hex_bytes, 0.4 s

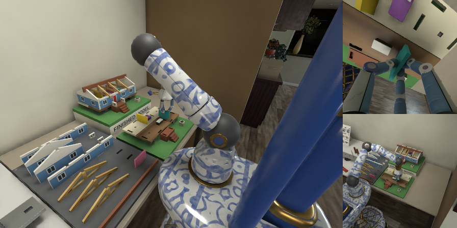R -9 462 795, -1 100 -3, 49 3 87, 2, tips 0 -12 146, 6 5 144, -5 5 145. Base. Camera 558, 3 51 86, 100 -7 0

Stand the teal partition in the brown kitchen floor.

80A7FF8297AA805802D4580080080080E7FE80E7F27F2800800800800
